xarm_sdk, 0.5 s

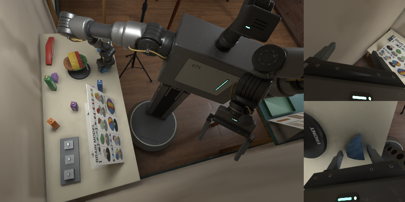R -61 -526 832, -3 -13 -99, -71 71 -7, 72. L 413 59 1430, 71 0 -71, -31 -90 -32, 110. Base. Camera 588 -237 1955, -43 8 -90, -27 94 21
right.set_servo_cartesian([-60.9, -526.1, 831.7, -176.0, -6.3, -135.5])
right.set_gripper_position(555)
left.set_servo_cartesian([412.6, 59.1, 1430.4, -155.9, -39.4, -35.1])
left.set_gripper_position(850)
base.move(0.0, 0.0, 0.0)

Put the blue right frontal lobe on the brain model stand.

right.set_servo_cartesian([-60.7, -526.7, 831.6, -175.8, -6.4, -135.5])
right.set_gripper_position(510)
left.set_servo_cartesian([412.8, 58.9, 1430.3, -155.9, -39.4, -35.1])
base.move(0.1, 0.0, 0.0)
